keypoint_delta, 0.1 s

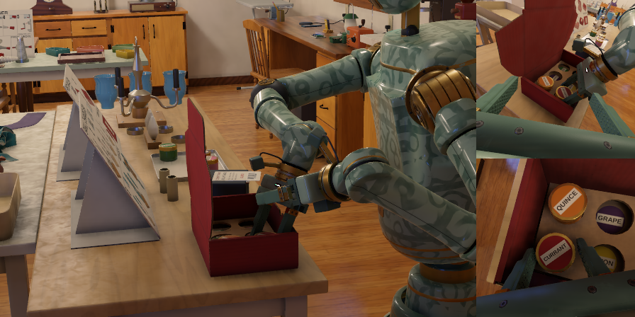R 43 583 1499, -39 88 -27, -59 -1 81, 63. L 79 447 1376, -58 36 74, 79 1 61, 110. Base. Camera 630, -1 27 96, 100 3 0

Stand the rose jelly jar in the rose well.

R500480500 L500500500
